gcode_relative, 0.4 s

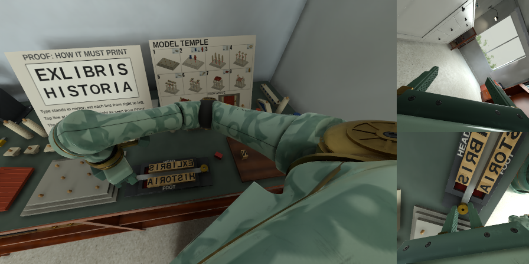R 430 25 833, -1 0 -100, -100 -7 1, 24. L -117 440 521, -93 37 -8, 21 67 71, 110. Base. Head -38 51. Camera 186 -48 1233, 49 -39 -78, -62 -79 0

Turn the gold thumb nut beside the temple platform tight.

T1 G91 G1 X-0.6 Y-0.7 Z-0.1 A-0.1 B0.0 C-0.5 S33.6
